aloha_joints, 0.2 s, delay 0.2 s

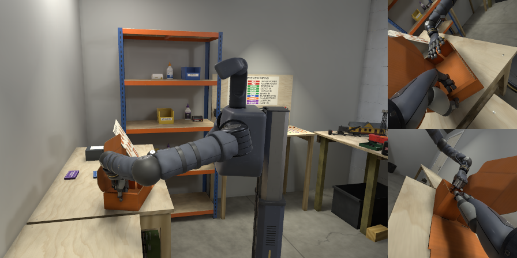R joints 26 43 -34 80 119 -63 -80, 508 -172 9, 5 55 -84, 21 81 54, 28, tips 51 105 74, 27 143 97, 4 153 102, -17 145 98, -41 124 84. L joints 77 33 -89 84 104 -58 -49, 537 68 57, 1 6 -100, 3 100 6, 18, tips 16 -30 122, 22 -63 123, 6 -63 122, -10 -40 61, -21 -39 55. Torso joints 717. Base. Camera 147 1227 607, 7 -98 -20, -100 -7 1
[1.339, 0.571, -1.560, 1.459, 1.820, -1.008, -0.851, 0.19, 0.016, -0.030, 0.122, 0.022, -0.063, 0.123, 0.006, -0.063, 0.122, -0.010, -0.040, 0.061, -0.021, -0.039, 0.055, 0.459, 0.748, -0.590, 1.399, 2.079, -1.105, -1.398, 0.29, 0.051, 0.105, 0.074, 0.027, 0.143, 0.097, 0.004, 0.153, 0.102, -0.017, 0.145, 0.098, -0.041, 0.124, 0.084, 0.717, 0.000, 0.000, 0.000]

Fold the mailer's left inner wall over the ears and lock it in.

[1.382, 0.481, -1.629, 1.413, 1.736, -1.067, -0.753, 0.00, 0.019, -0.061, 0.110, 0.021, -0.050, 0.119, 0.005, -0.051, 0.118, -0.010, -0.041, 0.058, -0.021, -0.040, 0.053, 0.467, 0.736, -0.609, 1.360, 2.061, -1.116, -1.399, 0.32, 0.050, 0.102, 0.079, 0.026, 0.143, 0.097, 0.004, 0.153, 0.101, -0.017, 0.145, 0.097, -0.041, 0.117, 0.092, 0.716, 0.000, 0.000, 0.000]
